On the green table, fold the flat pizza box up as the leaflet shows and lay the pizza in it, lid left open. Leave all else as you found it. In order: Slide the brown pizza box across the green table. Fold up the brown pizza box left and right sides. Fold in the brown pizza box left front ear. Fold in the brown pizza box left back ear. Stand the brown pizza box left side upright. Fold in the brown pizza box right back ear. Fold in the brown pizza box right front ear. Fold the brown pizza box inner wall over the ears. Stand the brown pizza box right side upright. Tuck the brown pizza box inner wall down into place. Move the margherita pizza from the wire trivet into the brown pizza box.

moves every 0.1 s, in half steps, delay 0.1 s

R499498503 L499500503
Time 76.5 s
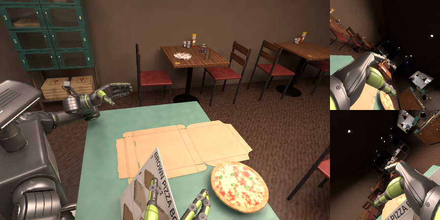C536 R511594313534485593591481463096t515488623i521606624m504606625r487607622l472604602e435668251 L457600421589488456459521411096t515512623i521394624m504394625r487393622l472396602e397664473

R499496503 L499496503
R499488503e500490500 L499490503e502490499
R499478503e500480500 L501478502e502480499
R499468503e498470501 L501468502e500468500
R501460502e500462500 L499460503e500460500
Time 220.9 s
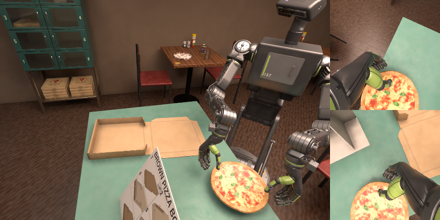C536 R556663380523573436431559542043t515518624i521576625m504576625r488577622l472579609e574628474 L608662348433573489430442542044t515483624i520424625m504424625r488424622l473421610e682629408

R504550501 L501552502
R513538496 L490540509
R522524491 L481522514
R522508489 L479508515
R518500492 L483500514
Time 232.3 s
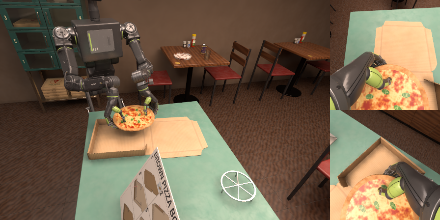C536 R444662447558580485425546454035t516522624i521576625m504570625r488567622l472571609e371631501 L483662470487580441424454454035t516477624i521424626m504431625r488433622l472428609e471632561

B500480508
B500486506
B500491504
B500496503
B500495504
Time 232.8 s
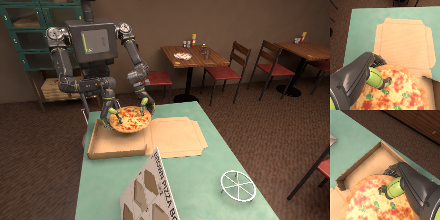C536 R441662445559580486426546452035t516522624i521576625m504570625r488567622l472571609e365631495 L479662468489580441425454452035t516477624i521424626m504431625r488433622l472428609e464632558

B499487509
B499475516
B500465523
B500456529
B500448534
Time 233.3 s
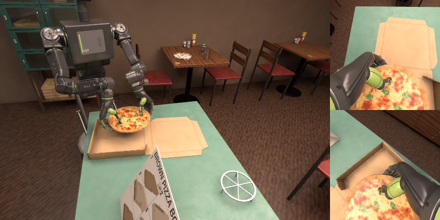C536 R440662443559580489428546448035t516522624i521576625m504570625r488567622l472571609e361631490 L476662469492580440428454448035t516477624i521424626m504431625r488433622l472428609e457632557

B500443538
B500439540
B500438542
B500438542
B500440540
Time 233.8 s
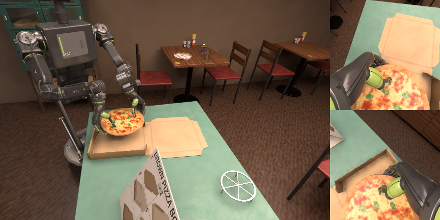C536 R434662435560580498437546438035t516522624i521576625m504570625r488567622l472571609e350631471 L467662466501580440436454438035t516477624i521424626m504431625r488433622l472428609e435632551

B500444537
B500450533
B500458528
B499467522
B499477516
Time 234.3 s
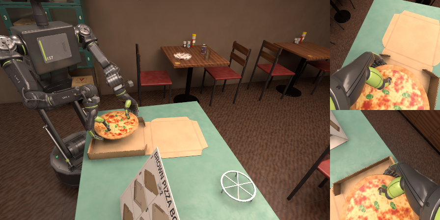C536 R430662427560580506445547431035t516522624i521576625m504570625r488567622l472571609e342631452 L458662462508580441444454430035t516477624i521424626m504431625r488433622l472428609e416632543

B500487509
hold
hold
hold
hold
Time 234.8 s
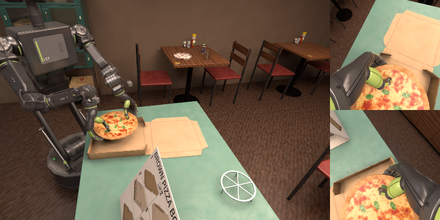C536 R430662427560580507447546429035t516522624i521576625m504570625r488567622l472571609e341631448 L458662463509580441446454429035t516477624i521424626m504431625r488433622l472428609e412632541

hold
R507500481500498500500 L505500484500498500500
R519504467 L515504468
R520504464 L516504466
R515504474498498501500 L513502475501498497500
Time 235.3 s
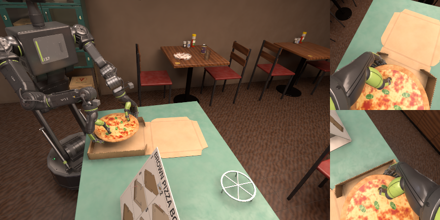C536 R432663422560580508447547429035t516522624i521575625m504570625r488567622l472571609e342629447 L460663458509580441447453429035t516477624i521424626m504431625r488433622l472428609e411629538

R508498487 L505498488
hold
hold
hold
R497506505 L497506503
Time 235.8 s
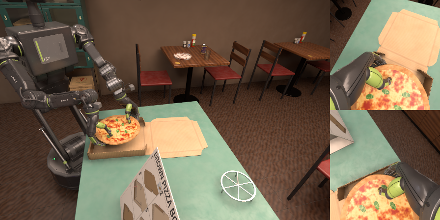C536 R434663419560579509448547428035t516522624i521575625m504570625r488567622l472571609e344627447 L461663456511580441447454429035t516477624i521424626m504431625r488433622l472428609e411627534

R495514506 L497514503
R495522506 L495520504
R495524506 L495524504
R495528506 L495528504
R497526505 L497526503
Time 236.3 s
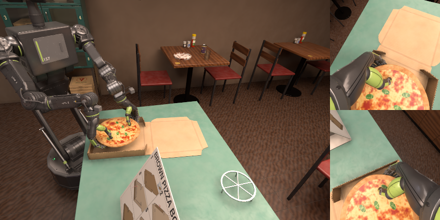C536 R433669420560579508448547428035t516523624i521575625m504570625r488567622l472571609e343629448 L461669456510580441447454429035t516477624i521424626m504431625r488433622l472428609e410629535

R499522504 L499522503
R499516503 L498516501
R499508503 L496508501
hold
hold
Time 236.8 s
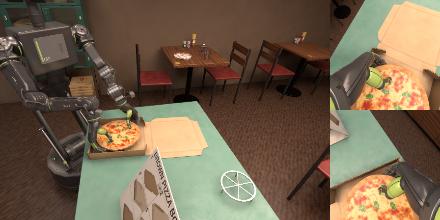C536 R433674420560579508448547428035t516523624i521575625m504570625r488567622l472571609e343631449 L461674456510580441447454429034t516477624i521424626m504431625r488433622l472428609e409630535

hold
Rt499501500i500497500m500502500r500502500l501501500 Lt499500500i500503500m500498500r500498500l501500501
Rt499491501i500506501m500511501r500513501l500510501 L499496503t499509502i500495501m500488501r500492501l499492502
Rt499480501i500516500m500517501r500522501l499520499 Lt499520501i500485500m500480501r500478501l498482500
R498496501t499478500i500518499m500518500r500524500l499518498 Lt499522500i500482499m500483500r500480501l498481498
Ri500514498m500514499r500514499l499514496 Li500485498m500486499r500486500l499485496
Ri500506500m500510499r500512499l501507497 Li500494499m500492499r500491499l502492497
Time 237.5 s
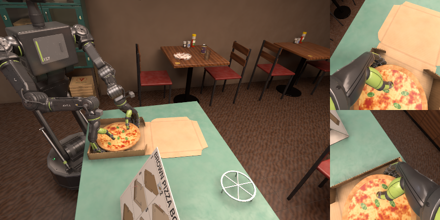C536 R434674420560579508448547428068t515506625i521590626m504587626r488585623l471590609e343631449 L460674456511580441447454429068t515494625i521410626m504412626r488414623l470410609e409630535

Ri500501501m500505500r499510499l502503499 Li500499500r500491498l503497499
Rt500499500i500498501m500501500r499510499 Lm500499500r500490498l502500500
Rm500499500r499510499 Lr499491498
Rr499511498 Lr499491499
Rr499511498 L502500506r499492499
